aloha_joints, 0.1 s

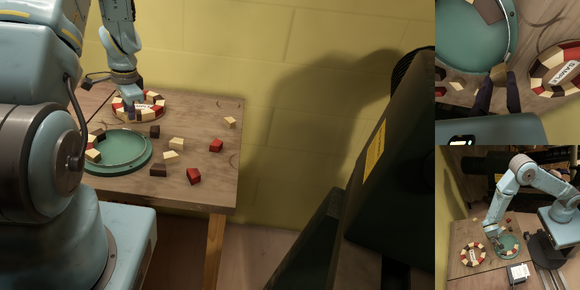R joints -5 49 5 106 -15 30 59, 560 76 81, 0 0 -100, 78 62 0, 24. Torso joints 480. Camera -157 -213 513, 81 4 -58, 11 -99 8
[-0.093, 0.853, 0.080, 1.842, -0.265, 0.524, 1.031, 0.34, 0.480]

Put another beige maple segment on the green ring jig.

[-0.186, 0.842, 0.044, 1.885, -0.197, 0.483, 1.167, 0.01, 0.480]
